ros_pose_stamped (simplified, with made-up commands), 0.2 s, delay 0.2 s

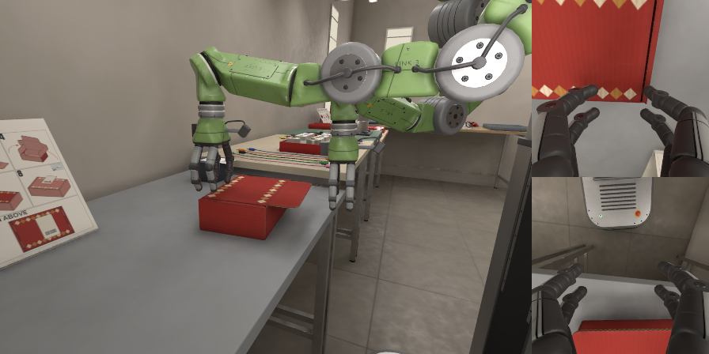R 334 -5 75, -6 1 -100, 3 100 1, 100, tips 18 -58 147, 18 58 147, -18 58 146, -18 -58 147. L 634 77 109, -1 0 -100, 3 100 0, 60, tips 19 38 146, 18 -38 147, -18 -38 147, -18 38 147. Base. Camera 344 706 300, 24 -94 -25, -97 -25 2
right_pose: {position: {x: 0.3344, y: -0.0052, z: 0.0746}, orientation: {x: -0.016, y: -0.999, z: -0.004, w: 0.032}}
right_gripper: {position: 0.0998}
right_thumb: {thumb_x: 0.0182, thumb_y: -0.0577, thumb_z: 0.1469}
right_index: {index_x: 0.0184, index_y: 0.0581, index_z: 0.1466}
right_middle: {middle_x: -0.0184, middle_y: 0.0580, middle_z: 0.1462}
right_ring: {ring_x: -0.0184, ring_y: -0.0582, ring_z: 0.1466}
left_pose: {position: {x: 0.6338, y: 0.0775, z: 0.1090}, orientation: {x: -0.013, y: -1.000, z: -0.002, w: 0.004}}
left_gripper: {position: 0.0600}
left_thumb: {thumb_x: 0.0188, thumb_y: 0.0381, thumb_z: 0.1463}
left_index: {index_x: 0.0184, index_y: -0.0379, index_z: 0.1465}
left_middle: {middle_x: -0.0184, middle_y: -0.0382, middle_z: 0.1470}
left_ring: {ring_x: -0.0184, ring_y: 0.0379, ring_z: 0.1471}
base: {forward: 0.0000, left: 0.0000, turn_left: 0.000}

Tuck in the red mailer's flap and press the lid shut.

right_pose: {position: {x: 0.3326, y: -0.0050, z: 0.0743}, orientation: {x: -0.015, y: -0.999, z: -0.003, w: 0.032}}
right_gripper: {position: 0.0999}
right_thumb: {thumb_x: 0.0183, thumb_y: -0.0575, thumb_z: 0.1470}
right_index: {index_x: 0.0184, index_y: 0.0572, index_z: 0.1466}
right_middle: {middle_x: -0.0184, middle_y: 0.0580, middle_z: 0.1461}
right_ring: {ring_x: -0.0184, ring_y: -0.0573, ring_z: 0.1466}
left_pose: {position: {x: 0.6317, y: 0.0771, z: 0.1100}, orientation: {x: -0.013, y: -1.000, z: -0.001, w: 0.000}}
left_gripper: {position: 0.0603}
left_index: {index_x: 0.0184, index_y: -0.0389, index_z: 0.1469}
left_middle: {middle_x: -0.0184, middle_y: -0.0379, middle_z: 0.1470}
left_ring: {ring_x: -0.0184, ring_y: 0.0377, ring_z: 0.1470}
base: {forward: 0.0000, left: 0.0001, turn_left: 0.000}
